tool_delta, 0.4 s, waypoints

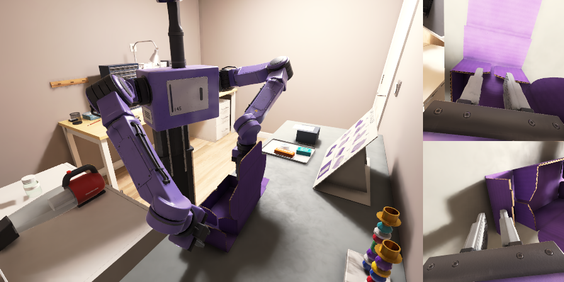R -39 483 431, 27 86 44, 44 -52 73, 25. L 118 465 688, 0 100 0, 86 0 -52, 38. Base. Camera 535, -1 41 91, 100 2 0

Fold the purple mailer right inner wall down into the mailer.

R500512501508500500501 L501497510501500500502 B500500500
